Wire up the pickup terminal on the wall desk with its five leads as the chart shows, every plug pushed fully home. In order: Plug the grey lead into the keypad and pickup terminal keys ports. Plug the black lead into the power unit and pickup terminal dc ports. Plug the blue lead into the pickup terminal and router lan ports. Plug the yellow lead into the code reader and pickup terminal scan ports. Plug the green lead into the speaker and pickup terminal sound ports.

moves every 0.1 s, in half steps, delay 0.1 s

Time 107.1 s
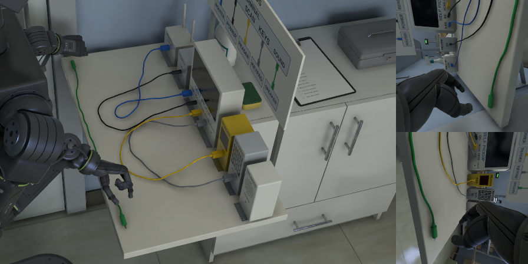C546 R480836514540570441583500556016t513519605i513560606m505536562r492534555l482533550e403812464 L433835654494570571400499492016t513481604i513440605m505463562r492466555l482467550e345801591

R497504493502520501500e506506519 L492504504500474500500
R498502496502512501500
hold
R500500497500502500500
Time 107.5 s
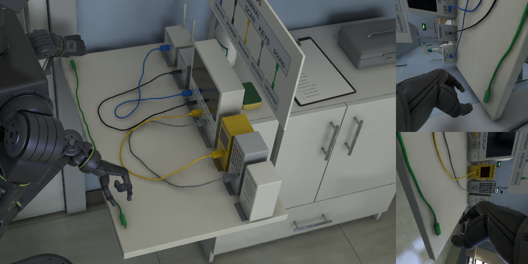C546 R480836513533571438588500547016t513519605i513560606m505536562r492534555l482533550e404813467 L431836655484571569402500478016t513481604i513440605m505463562r492466555l482467550e350807585

hold
R501500498
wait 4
R502500497 L501500498
hold
hold
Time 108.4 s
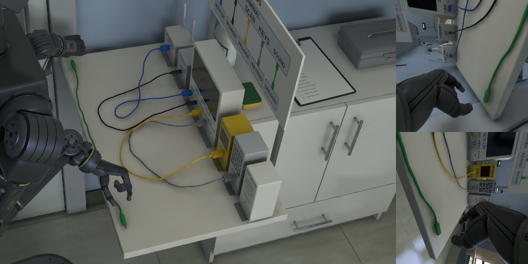C546 R480836513533571437589500546016t513519605i513560606m505536562r492534555l482533550e404813468 L431836655484571569403500478016t513481604i513440605m505463562r492466555l482467550e351808585

R501500498
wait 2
R505520493500508500500 L498520503501492498500
R506540487500518500500 L497542508501486498500
R509556484500522500500 L496558509500482500500
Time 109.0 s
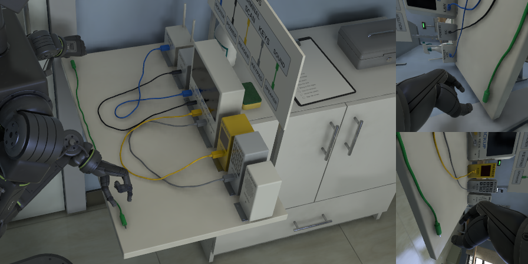C546 R480838513531571437589500545016t513519605i513560606m505536562r492534555l482533550e404813468 L431838655483571569403500476016t513481604i513440605m505463562r492466555l482467550e351808584

R509560487500520500500 L497560508500486500500
R507558490500514500500 L499556504500490500500
R503554495e517506497 L500550500
R501538496 L501534498
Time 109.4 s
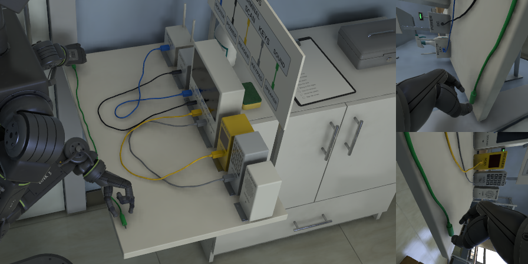C546 R481847511525570433594500535016t513519605i513560606m505536562r492534555l482533550e405814470 L430847657478571567405500468016t513481604i513440605m505463562r492466555l482467550e356812579

L500518497
hold
hold
hold
Rt500503500i500495500 L500500500t500497500i500503500
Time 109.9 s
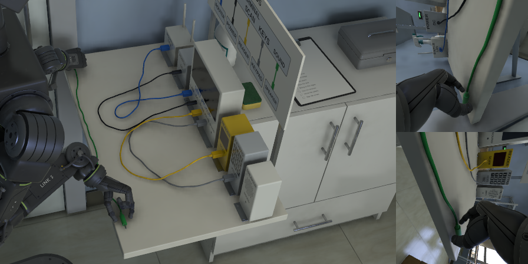C546 R481851511524570433594500534016t513519605i513560606m505536562r492534555l482533550e407814469 L430851657478571567405500468016t513481604i513440605m505463562r492466555l482467550e358813578

R501502498t500505500i500493500 Lt500495500i500505500
Rt500505500i500493500 L501502498
Rt500505500i500493500 Lt500496500i500505500
Rt500504500i501492499 Lt500496500i500505500
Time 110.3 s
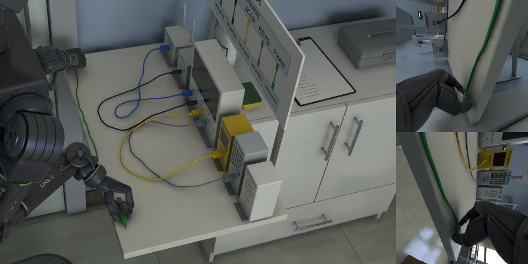C546 R481851511524570433594500534009t513524605i513554606m505536562r492534555l482533550e407814469 L430851657478571567405500468010t513477604i513444605m505463562r492466555l482467550e358813578

Rt500505500i501492499 Lt500496500i500505500
Rt500505500i501492499 Lt500496500i500506500
Rt500502499i500496499 Lt500495500i500506500
Rt500506498i501492497r500500499l500500499 Lt500495500i501507500
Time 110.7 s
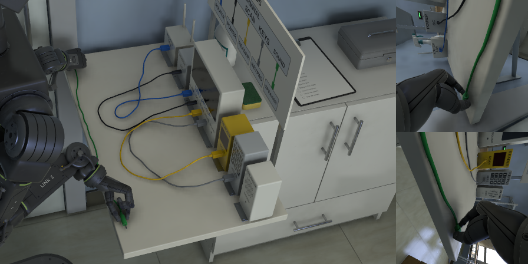C546 R481851511524570433594500534003t513527605i513549606m505536562r492534555l482533550e407814469 L430851657478571567405501468004t512473605i513449606m505463562r492466555l482467550e358813578

Rt501511496i502488495m501500498r500500497l500500498 Lt501498499i501505498
Rt501513496i502487495m501500497 L498500499t501494498i502509497m500500499r500500499l500500499
Rt501513496l501500498 Lt501489496i502513495m500500497r500500497l500500498
Rm500500497r500500498l501500498 Lt501487495i502513495l501500498
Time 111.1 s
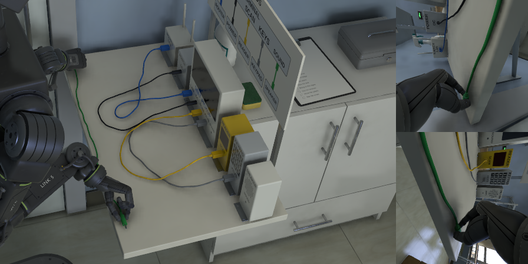C546 R481851511524570433594500534002t513527604i513548606m506536560r492534553l482533548e407814469 L430851657478571567405501468002t513472605i513451606m505463562r492466555l482467550e358813578

Rm500500497r500500498 Lt501487496i502514495m500500497l501500498
Rr500500498l500500498 Lt501488497i502512496m500500497r500500498l501500498
Lt501493498i501508497r500500498
Rm500500497r499500498l500500498 Lt501494498i501507498m500500497r500500498l500500498
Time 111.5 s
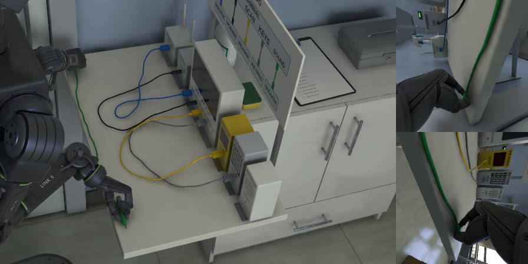C546 R481851511524570433594500534002t512528604i513548606m506536557r492534551l483533546e407814469 L430851657478571567405500468001t512471605i513451606m505463558r492466552l483467547e358813578

R498498499500498500500 L500496500500502500500r500499498
R498484499500492500500 L500478500500510500500i501507498l500499499
R498464499500482500500t502511497i502489496m500501498r500501498l500501499 L498456499500520500500l500499499
R502444497500472500500t501507498i501493498e479486471 L502436494500532500500
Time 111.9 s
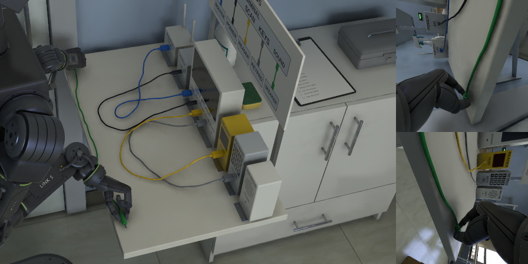C546 R481850511526570434593500536002t512527604i513548606m506536554r491534549l482533545e407814469 L430849657479571568404500470002t513472604i513451606m505463556r492466550l482466545e357812578

R508434496500464500500t501506498i501494498m500501500r500501499e469482471 L514428480500542500500
R522438496500458500500m500500502r500501501e484486467 L541438456500544500500t501492498i501508497
R538450498501456498500t501508498i501492497r500501501 L569452429500544500500t501491498i501509497r499499499
R559464500501454498500t501509498i501491497m500500501r500501500e553512445 L592470411500542500500t501489497i502510497m500500499l500500499
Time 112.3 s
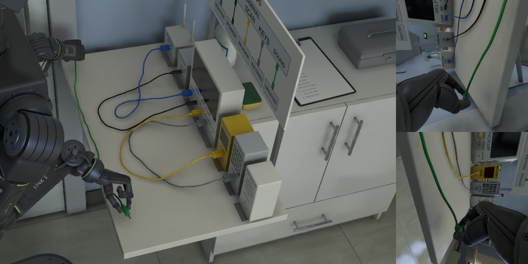C546 R483840511538571440584501554003t513527604i513548606m506537554r492535549l482534544e404812464 L433839653494570571400500491002t513472604i513451606m505463556r492465549l482466545e347804588

R572476502501454498500t501511497i502490496m500500499r500501499l500501500e580520439 L603480402500540500500t502488496i502511496m500499498r500499498
R579484502500454500500t501512496i502489496l500501499 L605486400500538500500t501487496i502513496l500499498
R581486503500454500500t501513496i502487495m500500498r500500499e588514447 L605488400500538500500i502513495m500499498
R580486500500456500500 L603490399498538499500
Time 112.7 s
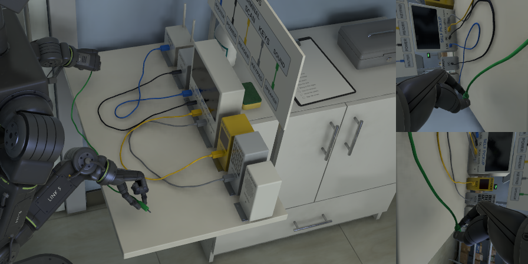C546 R494836512552571452568500573003t513528604i514548605m506537554r492536548l482535543e413814455 L449836638509570571401500512002t513471604i513451606m505462554r492464548l482465543e350805593

R580486500501456498500t502512496r500500499 L605488400498540499500t502487496
R580488500501454498500 L605488400498540499500
R580490500500454500500 L605488400500540500500
R575494501502454501500 L606490398500538500500
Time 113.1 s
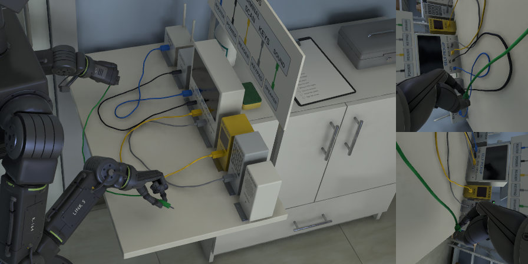C546 R507834513562570466548500588002t513528604i513548605m506537553r492536547l482535543e428815447 L466835623523570567405500533002t513471604i513451606m505462553r492464547l482465543e360809597

R569496499502454501500 L605492400498540499500
R560500498502454501500 L598494405498542499500
R553502498500454500500 L591498412498548499500e581510527
R550504498500454500500 L585502418498550499500e579502534
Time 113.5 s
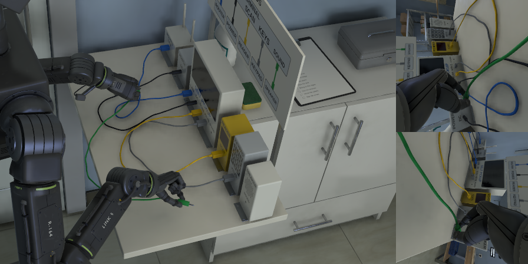C546 R519834513569570482524500597002t513528604i513548605m506537553r492536547l482535543e446810436 L483834607536571561415499552002t513471604i513451606m505462553r492464547l482465543e374813600

R548506497502456501500 L584504422498552499500
R548508497502456501500 L584506422498552499500
R548508497502454501500 L584506422498552499500
R550508498500454500500 L584506422498552499500
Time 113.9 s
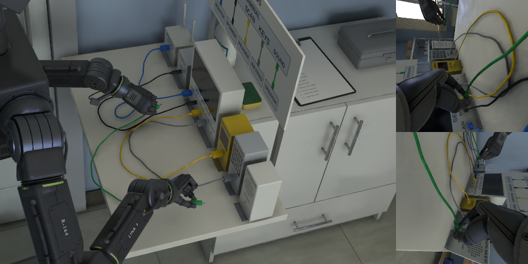C546 R527835514571570500500500600002t513528604i513548605m506537553r492536547l482535543e461800426 L497835594551571549432499573002t513471604i514451606m505462553r492464547l482465543e386814605

R548508497500454500500 L584506422500552497500
R548510497502456501500 L582508425500550497500
R547514496502460501500 L579512433498548499500
R547526496 L567526454500536500500
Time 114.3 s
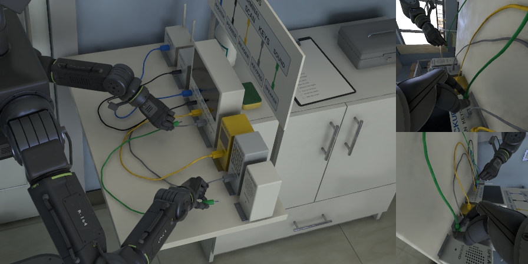C546 R534837515569570518474500597002t513528604i513548605m506537553r492536547l482535543e476786422 L510836581563570533454499589002t513471604i514451606m505462553r492464547l482465543e401811609

R541536497 L553536476
R526532501 L533530491
L515516496498504499500
Rt500510497i502489497
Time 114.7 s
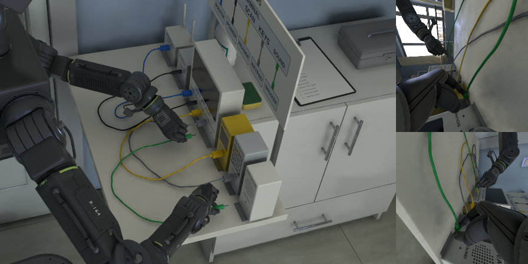C546 R541842515567570524467499594002t513528604i513548605m506537553r492536547l482535543e486779425 L519841576566571525465499594002t513471604i514451606m505462553r492464547l482465543e412808610

Rt499507498i501493498 Lt502491497i501509497
Rt499505498i501494498m500500501r500500501l500500501 Lt502494498i501506498m500501501l500500501
Rt500505499m500500502r500499502l500499502 L499500502t502493498m500501502r500500501l500501501
Rm500500503 Lr500500502l501501502
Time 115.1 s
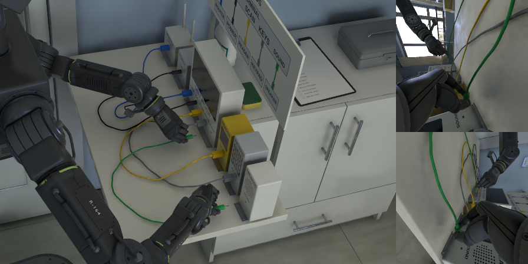C546 R541842515567571524467500594003t512527604i513548606m506537553r492536548l482535543e486779426 L519842576567570524466500594003t513472604i513451606m505462553r492464547l482465543e413808610

Lt501493498m500500502
hold
hold
R493498503 L494498501
hold
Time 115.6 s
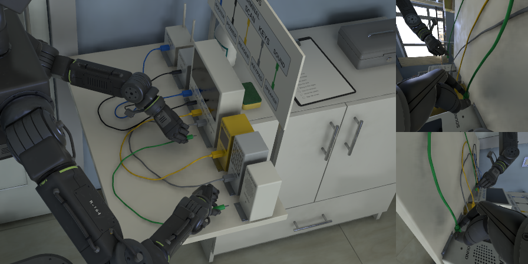C546 R541842515567571524467500594004t512527605i513548606m506537556r492535549l482534545e486779426 L519842576567570524466500594002t514472604i514451606m505463556r492464549l482466545e413808610

R493496503t502507498r500500501
hold
hold
hold
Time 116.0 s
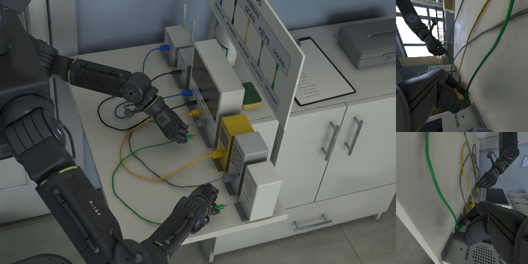C546 R540842515567571524467500594003t513527605i513548606m506537556r492535550l482534545e486779425 L519842576567570524466500594002t514472604i514451606m505463556r492464549l482466545e413808610

R521498508498498503500 L519498511500502500500e520496497
R543498515497496505500 L539498520e538486498
R558496521495494507500 L550500526500504500500e550482498
R556498522498496506500t500507498i501493498 L552500524
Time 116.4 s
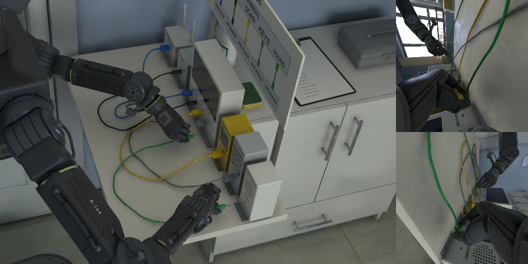C546 R543842516566572524466500594003t514527604i513548606m506537556r492535550l482534545e488778427 L521842577567571524467500594002t514472604i514451606m505463556r492464549l482466545e415807610

R542496517t500506498i501494498r500500499 L538498519t501492498i501508498
R530496513 L528496512t500493498i500506498
R520496507 L519496508
R515496506 L514498508i501507498
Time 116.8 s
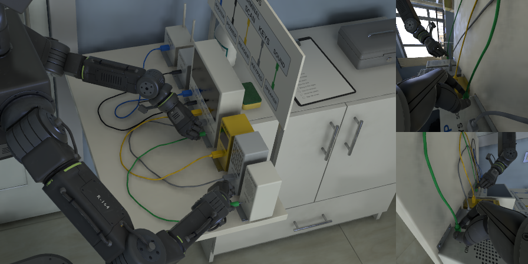C546 R550842519563574524464500593003t513527604i513548606m506537556r492535550l482534545e492779432 L528842581567571523468500595002t514472604i514451606m505463556r492464549l482466545e422805610

R509498504 L508498506
R505498503
hold
Lt501492498i501509497
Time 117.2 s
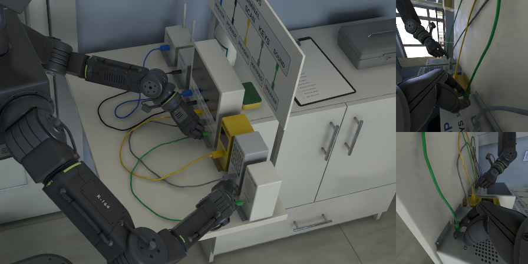C546 R553842520563574524464500593003t513527604i513548606m506537556r492535549l482534545e493780434 L531842581567571523468500595002t513472604i513450606m505463556r492464549l482466545e423804609

Lt501491498i501510497m500500499r499500499l500500499
Lt501489497i502511496m500500498
R502498501t500510497i502490497r500500501 L503498502t502482493i503517493
R506500502t500516495i503484494r499500500 L507498505t503474488i505525487
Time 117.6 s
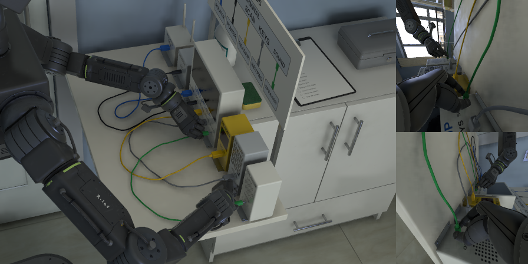C546 R553842520563574524464500593003t514527604i513548606m506537556r492535549l482534545e493780434 L531842581567571523468500595002t513472605i513451606m505462555r491465549l482466544e424804609

R509500501t501521492i504480491m500500498r500501499l500501499 L508498506t503473487i505526487r500499499l500499499
R512500501t501523491i503477489r500501498 L510500510m500500499
R512500501t502525489i504475487m500500498 L510500510
Rt502526489i505474487l501500499 Lr500500499
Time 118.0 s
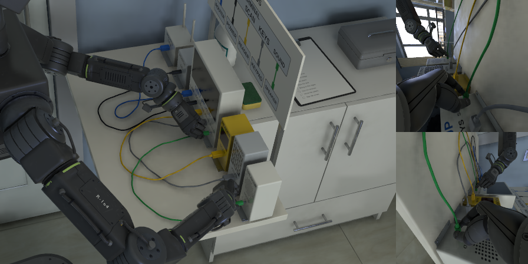C546 R554842520563574524464500593002t514528604i513548605m506537554r492536549l481535544e493781435 L532842582567571523468500595001t513470604i513451606m505462554r491464548l482465543e425803609

R506500502m500500499r500500499
hold
Ri505474486
hold
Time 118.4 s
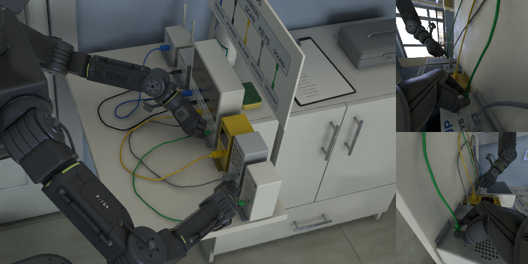C546 R555842520563574524464500593001t513529604i514548606m506537553r492536548l482535543e493781435 L532842582567571523468500595001t514470604i513451606m505462553r491464547l482465543e425803609

R506498502t503527487i506472484 L505500506t502473487i506529485
R510498502t503528486i506471483 L509500509t502472486i506530483
R517498504t503529486 L514500512t503472486
R521500505 L520500514
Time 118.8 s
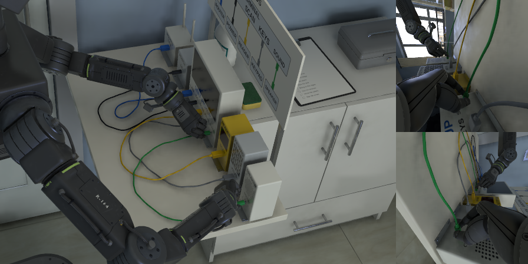C546 R555842520563574524464500593001t513529604i513548605m506537553r492536547l482535543e494781436 L532842582567571523468500595000t514470604i514451606m505462553r491464547l482465543e425803609

R524500504 L521502515
R525500506 L523502516
R525502506 L523502516
hold
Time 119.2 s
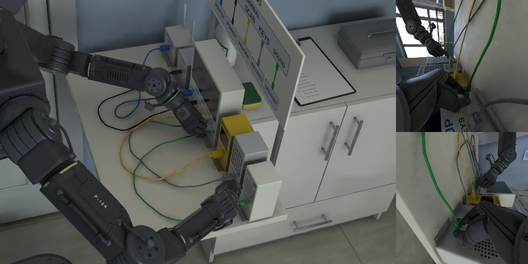C546 R556841520563574525464500593001t515529604i514548606m506537553r492536547l482535543e494782437 L533841583567571522468500595000t516469604i514451606m505462553r491464547l482465543e427802609

hold
hold
R519502504
hold
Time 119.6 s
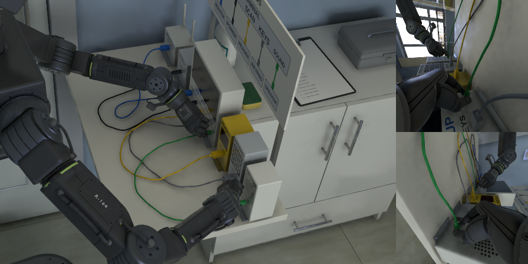C546 R557842520563574525464499593001t517530604i514549606m506537553r492536547l482535543e494782437 L534841583567571522468500595000t517469604i514450606m505462553r491464547l482465543e428802609

hold
R515502503t500529485i506468481
R517502504i507467480
Rt501530484
R519502504
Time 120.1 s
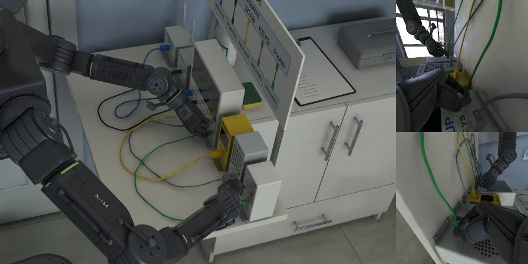C546 R557842520563574525464500593000t517530604i514548606m506537553r492536547l482535543e494782438 L534841583567571522468500595000t517469604i514450606m505462553r491464547l482465543e428802609

hold
hold
hold
R510502502t499523490i505474487 L507504507t499479490i504525488
R506500502t499508497i501490497 L504502505t500493497i501509497
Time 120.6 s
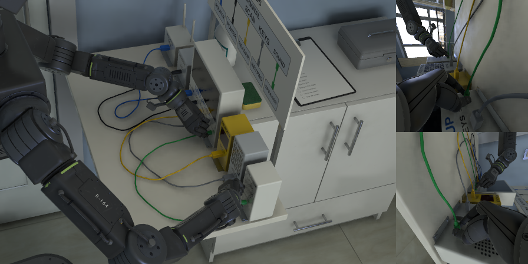C546 R557841520563574525464500593000t518530604i514549606m506537553r492536547l482535543e494782438 L534841583567571522468500595000t517469604i514450606m505462553r491464547l482465543e428802609

R500500500t500499500i500501500 L499500504t500501500i500499500
R494498501t500499500i500501500 L494496501t500501500i500499500
R481484496t499498500i500501500 L483482496t499502500i500499500
R467466491t499498500i500501500 L468464490t500503500i500499499
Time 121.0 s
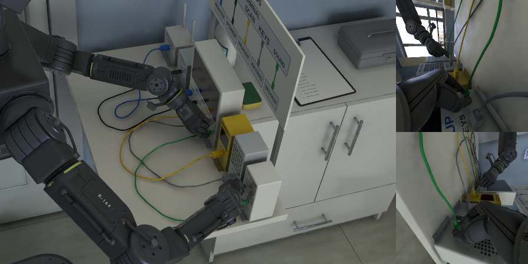C546 R558842521563574524464500593004t518528604i513551606m506537553r492536547l482535543e494782437 L535841583567571523468500595003t518470604i514447606m505462553r491464547l482465543e427802609

R450448484t499495500i500506499m500500501r500499501l500500501 L453448484t499506500i500496499m500500501r500501501l500501501
R441442480t497491500i500509499m500499504r500499504l500498502 L442442479t497509500i499492499m500501504r500500503
R424452473500500497500t496493500r500499503l500499504 L426454473t496508501i499494500m500500505r500501503l501502503
R409468470m499499506r500499506l500499503 L413468468m500500505r500501506l501501505
